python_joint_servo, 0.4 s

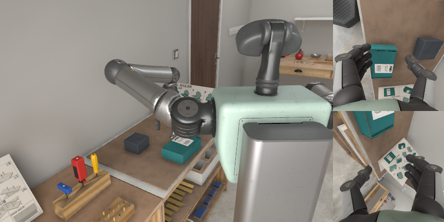R joints 84 25 -101 110 -32 -52 98, 620 60 1034, 74 37 -56, 29 58 77, 79, tips 0 -49 145, 23 48 147, 0 48 146, -23 48 147. L joints 122 53 -124 118 -79 7 28, 478 327 1052, 6 11 -99, 52 84 12, 79, tips 0 49 145, 23 -47 147, 0 -47 147, -23 -47 147. Torso joints 803. Base. Camera -633 275 1654, 91 4 -40, 3 -100 -3
right.servo_j([1.467, 0.443, -1.771, 1.913, -0.559, -0.899, 1.711])
right.gripper.move(0.079)
right.move_thumb(0.000, -0.049, 0.145)
right.move_index(0.023, 0.048, 0.147)
right.move_middle(0.000, 0.048, 0.146)
right.move_ring(-0.023, 0.048, 0.147)
left.servo_j([2.138, 0.930, -2.172, 2.053, -1.370, 0.121, 0.486])
left.gripper.move(0.079)
left.move_thumb(0.000, 0.049, 0.145)
left.move_index(0.023, -0.047, 0.147)
left.move_middle(0.000, -0.047, 0.147)
left.move_ring(-0.023, -0.047, 0.147)
torso.move(0.803)
base.move(0.000, 0.000, 0.000)

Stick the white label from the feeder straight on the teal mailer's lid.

finish()
